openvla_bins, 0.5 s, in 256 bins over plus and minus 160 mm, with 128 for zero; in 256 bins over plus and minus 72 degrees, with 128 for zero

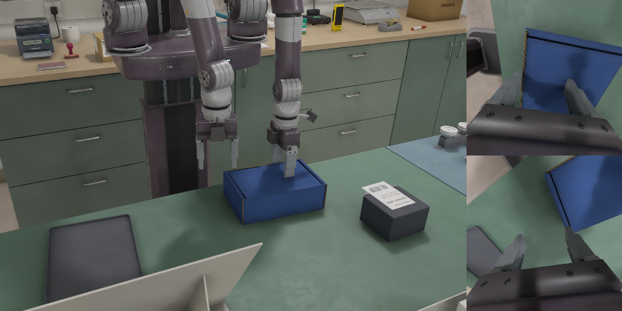R -39 17 1104, 0 89 46, 100 -3 6, 71. L 139 27 1243, -1 88 47, 32 44 -84, 76. Base. Camera 689, 1 -89 -46

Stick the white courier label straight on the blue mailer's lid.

128 128 128 128 128 128 191 145 100 100 128 128 128 207 128 128 128
